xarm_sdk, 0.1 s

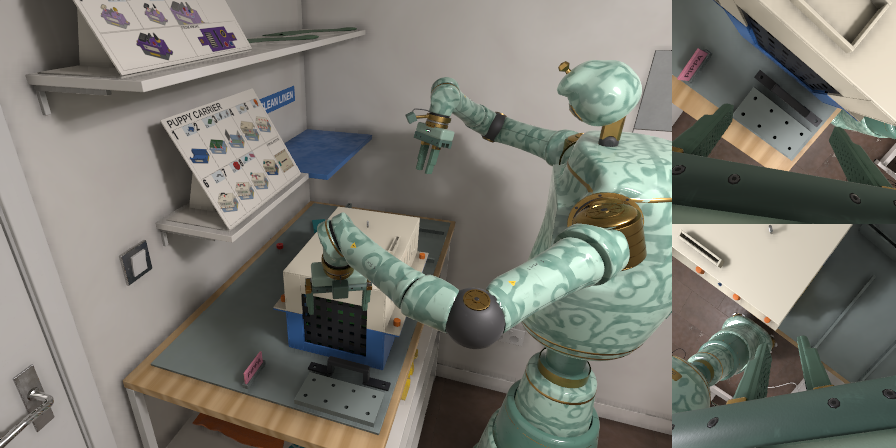R 444 -182 1278, 16 19 -97, 77 -64 0, 31. L 523 316 1116, 11 -23 -97, -89 -45 0, 107. Base. Camera 223 1074 1728, 33 -83 -45, -93 -36 -1
right.set_servo_cartesian([443.5, -181.5, 1277.6, 179.9, -14.5, 50.2])
right.set_gripper_position(236)
left.set_servo_cartesian([522.8, 316.0, 1116.3, -179.9, -14.6, -63.3])
left.set_gripper_position(830)
base.move(0.0, 0.0, 0.0)

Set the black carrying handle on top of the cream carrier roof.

right.set_servo_cartesian([443.6, -181.8, 1277.5, 179.9, -14.5, 50.2])
left.set_servo_cartesian([515.7, 308.8, 1050.8, -179.9, -14.6, -74.3])
left.set_gripper_position(850)
base.move(0.0, -0.1, 0.0)
